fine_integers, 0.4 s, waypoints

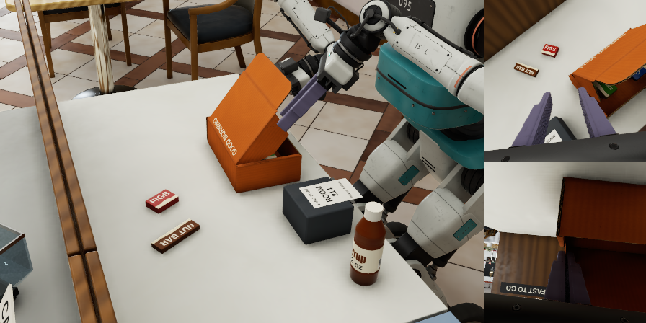R 502 -95 98, 94 -3 -35, 5 100 3, 2. L 497 165 194, 58 -21 -79, -49 -86 -13, 45. Base. Camera 928 1114 770, -28 -79 -55, -94 33 0
50155,-9523,9799,708,19250,5,209,49744,16526,19411,28125,-8081,10038,4510,0,0,0

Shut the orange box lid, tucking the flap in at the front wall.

50146,-9594,9666,746,19329,7,0,51191,14158,23036,26282,-12226,8812,4510,3,1,0
